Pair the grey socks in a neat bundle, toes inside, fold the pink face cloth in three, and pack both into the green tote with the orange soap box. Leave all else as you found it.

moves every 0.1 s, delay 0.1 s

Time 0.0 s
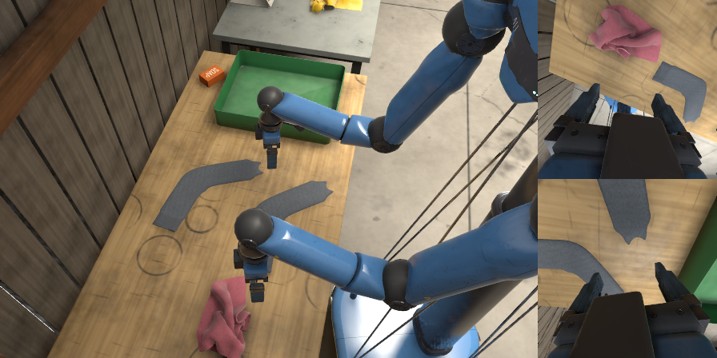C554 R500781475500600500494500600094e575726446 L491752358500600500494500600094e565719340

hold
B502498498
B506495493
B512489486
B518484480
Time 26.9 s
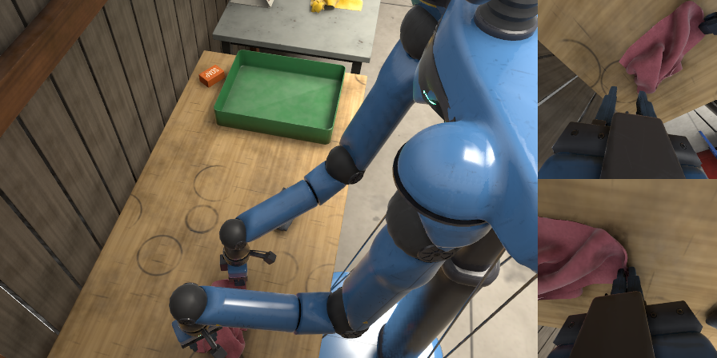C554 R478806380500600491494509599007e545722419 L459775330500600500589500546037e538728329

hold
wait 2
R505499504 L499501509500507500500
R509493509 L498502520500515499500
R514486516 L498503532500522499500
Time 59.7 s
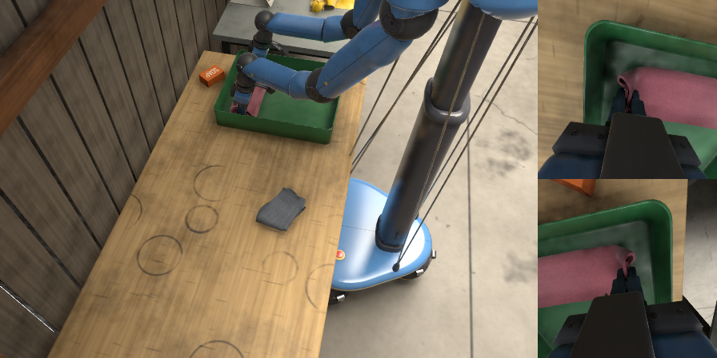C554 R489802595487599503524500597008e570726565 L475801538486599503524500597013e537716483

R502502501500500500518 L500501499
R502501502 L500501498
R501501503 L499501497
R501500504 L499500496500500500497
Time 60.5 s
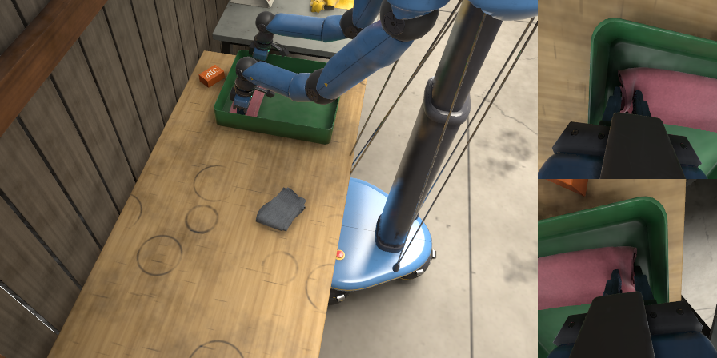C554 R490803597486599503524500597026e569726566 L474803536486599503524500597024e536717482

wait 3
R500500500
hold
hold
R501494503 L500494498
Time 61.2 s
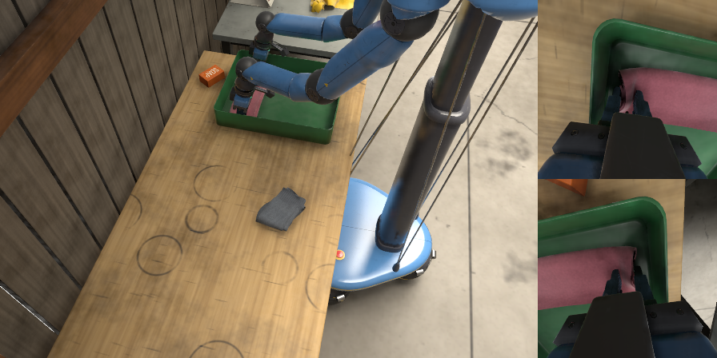C554 R490803597486599503524500597026e569726565 L474803536486599503524500597026e536717482

R501486505 L499487496
R501478504 L499478496
R500471501 L500471498
R500468500 L500468499
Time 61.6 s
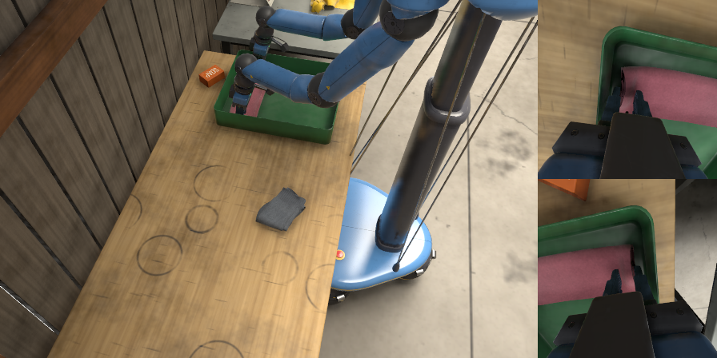C554 R490797599486599503524500597026e571726565 L474797535486599503524500597026e538719480

R500468499500500500540 L501467498500500500540
R500469498500500500540 L505460491500500500540
R497471497500499499540 L511457481500499499540
R491473496500494499540 L515467465500494499540
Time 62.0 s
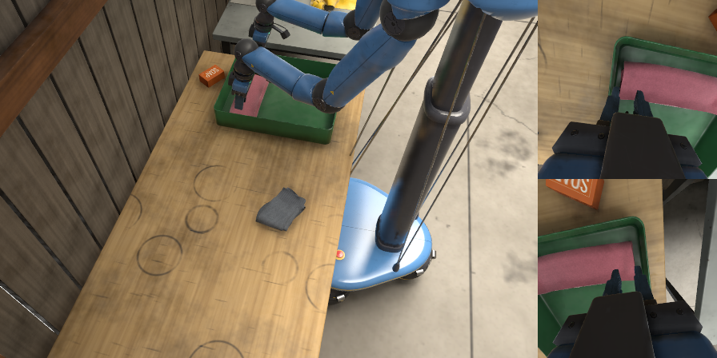C554 R490783598486599503524500597030e572726565 L475781533486599504524500597035e542721476

R484475495501489498530 L517480451500489498540
R478480495501485498500 L518488444500485497530
R474484496500483498500 L517491443500482497500
R472487497500483497500 L517492443500480497500
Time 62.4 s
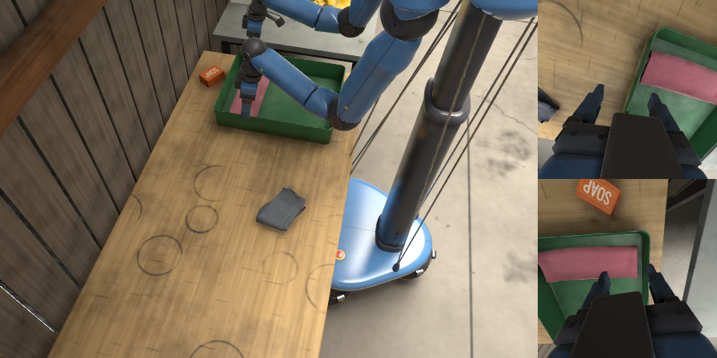C554 R483772596488599502509499600066e565724567 L482770514488599503509499600087e552726464

R472489498501482497500 L517492443500480497500
R472490498501482497500 L517492443500481497500
R472489498500482498500 L517491443500481497500
R471489497500482498500 L517491442500481497500
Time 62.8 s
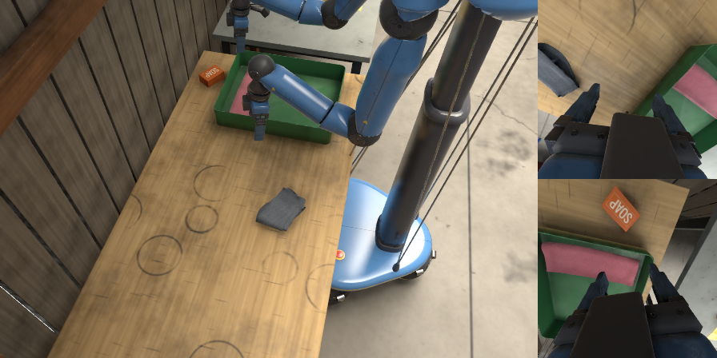C554 R471767595492600500482498598074e551718570 L490766489492600501480497598094e564729453

R471489497501483498500 L517491442500481498500
R471489497501483498500 L517492442500480499500
R472489497501482498500 L517492443500480501500
R471489497501482498500 L517491443500481502500
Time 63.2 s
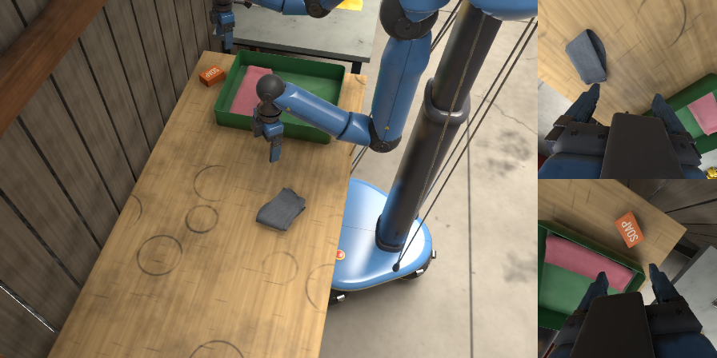C554 R458763594496600499456499590074e537709572 L498762463494600501453497588094e576729449

R472490498501483498500 L517491445499482502500
R478491499500486498500 L514493455499485502500
R485494498500490499500 L510496468499489502500
R492497499 L505498482498494501500
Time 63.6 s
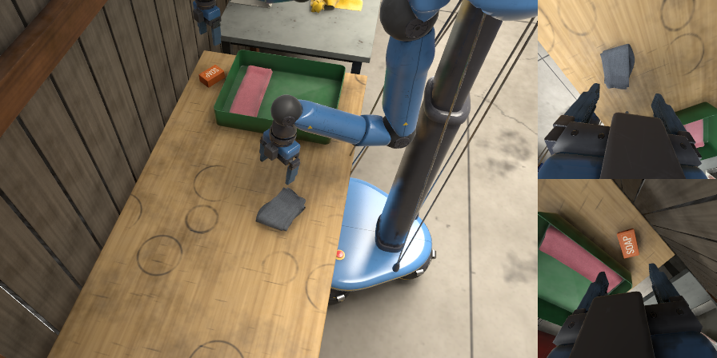C554 R446759593500600500434500576074e524695573 L505758441491600499431494573094e584728453

R498499500500499500500
hold
hold
hold
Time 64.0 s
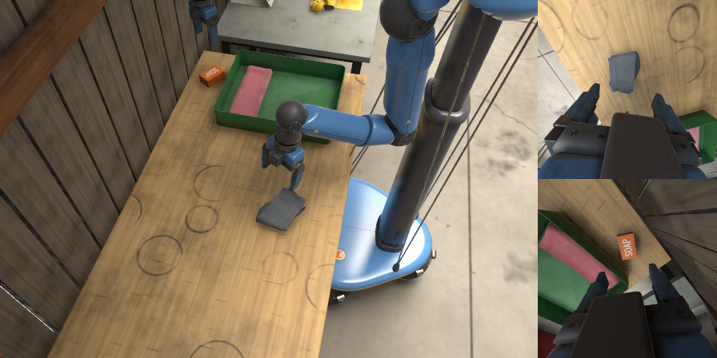C554 R444758592500600500431500573074e521692573 L506758436490599497428495569094e585728454

R500503500e501505500 L500504500e501504500
R500510500e500511500 L500510500e501510500
R500517500e500517500 L500517500e501517500
R500522500e500520500 L500522500e501520501
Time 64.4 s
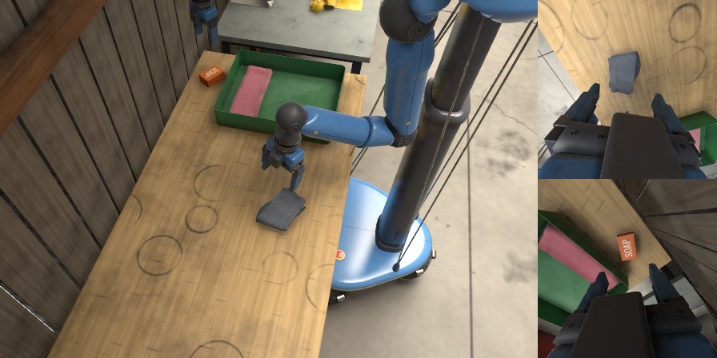C554 R444761592500600500431500573074e522697573 L506761436490599497428495569094e585732454

R500526500e500520500 L500526500e503520501
R500523500e500520500 L500524500e502519501
R500519500e500520500 L501520500e501520501
R500519500e500521500 L501519500e500520500
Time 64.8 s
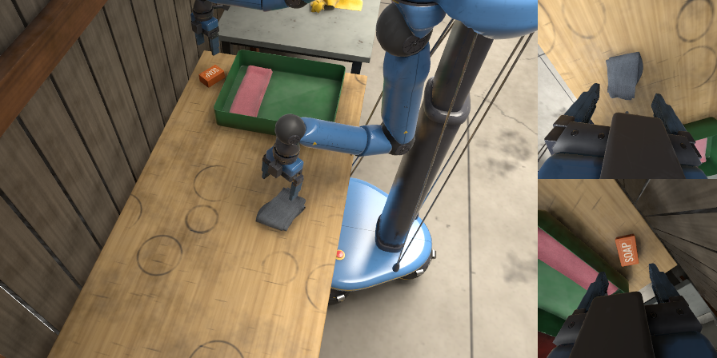C554 R444772592500600500431500573074e521706573 L506772436490599497428495569094e586741454

R500519500e500521500 L500519500e500521500
R500520500e500521500 L500520500e500521500
R500520500e500521500 L500520500e500521500
R500520500e500521500 L500520500e500520501
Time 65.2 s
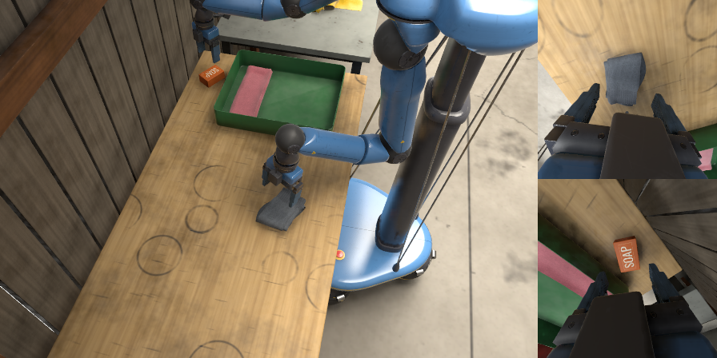C554 R444780592500600500431500573074e521713573 L506780436490599497428495569094e586748454

R500520500e500521500 L500520499e500520500
R500518500e501521500 L500518499e500520500
R500513500e501522500 L500513500e498520500
R500506500e501514500 L500506500e498513500
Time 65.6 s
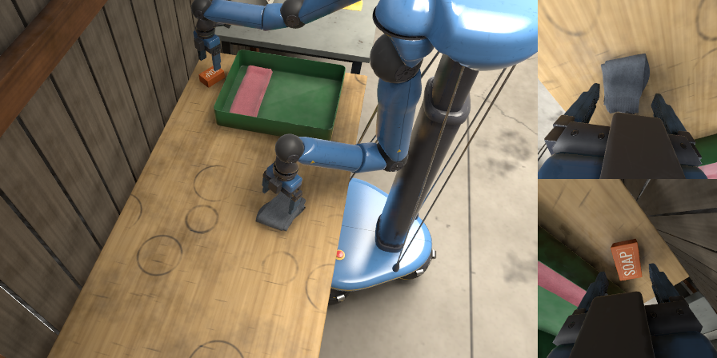C554 R444789592500600500431500573074e522724573 L506789436490599497428495569094e585759454

hold
R500500500 L500500500
hold
hold
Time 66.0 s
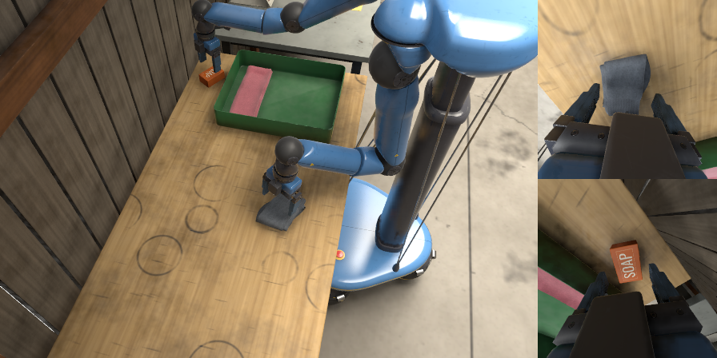C554 R444790592500600500431500573074e521725573 L506790436490599497428495569094e585760454

R500506500 L503506501501497498500
R500512500 L505514502502495496500
R500518500 L504522502502494494500
R500523500501499501500 L503526502502493494500
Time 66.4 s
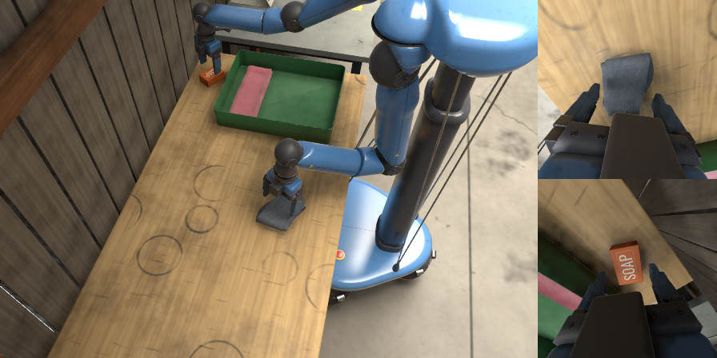C554 R444794592500600500431500573074e521724574 L508794437494600499424497565094e585760454

R500523500 L502526501502495496500
R500520500 L501523500
R499513500500500501500 L500516500
R500508500500500502500 L500510500
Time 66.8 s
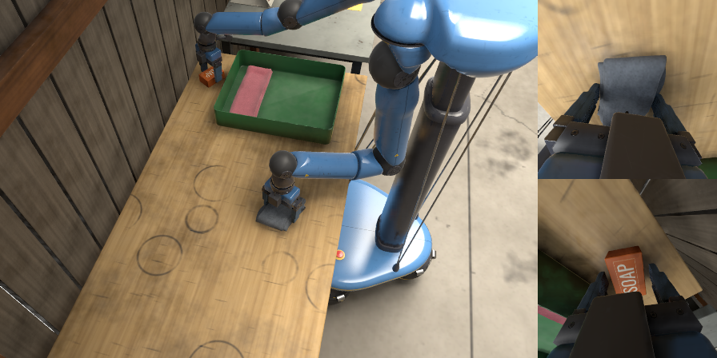C554 R444803592500600500431499572074e519721574 L508804437500600501420499561094e585760454

hold
L501502500
hold
R500501500500500500466 L501502500500500499490
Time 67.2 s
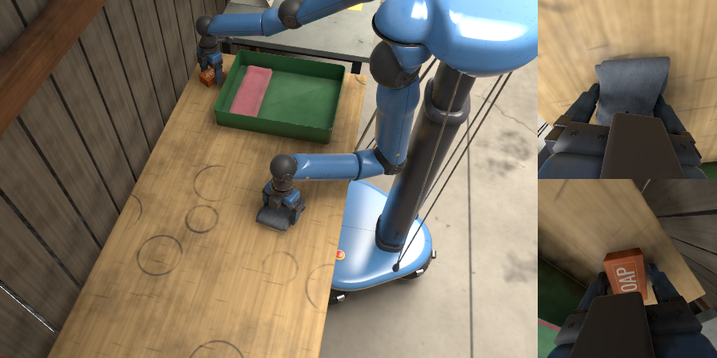C554 R444805592498600500431498572074e519722574 L508806437499600501420498561094e586760454

L501502500499500499490
L501502500499500499490
hold
L501502500500500499490
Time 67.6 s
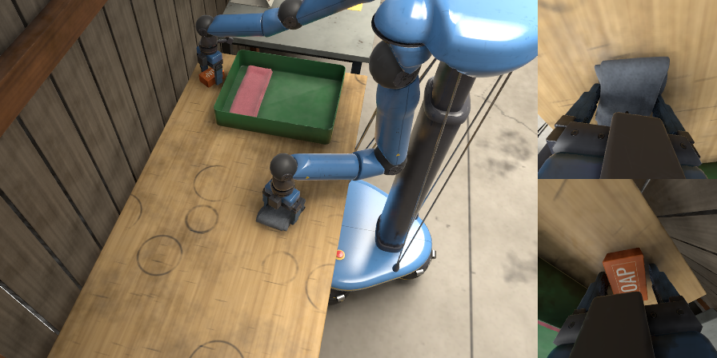C554 R444805592498600500431498572074e519722574 L508806437498600501420498561085e586760454

L501502499500500499490
L501502499499500499490
L501502499499500499490
L501502500500500498490
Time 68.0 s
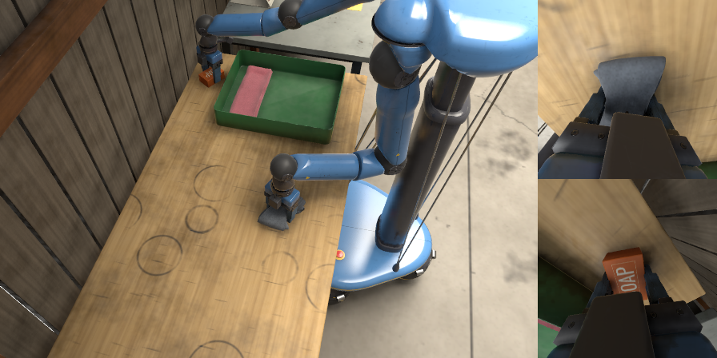C554 R444805593498600500431498572054e519722574 L508806437498600500420498561065e586760454

L502502500500500498490
L502502499499500499490
L502502499499500499490
L501502500500500499490
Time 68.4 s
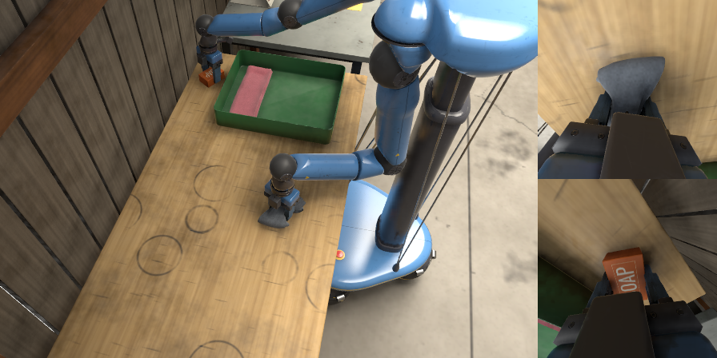C554 R444805593498600500431498572055e519722574 L508806437499600501420499560047e586760454

L501502500500500499490
L501502499500500499490
L501502499500500499490
L501503500500500499490
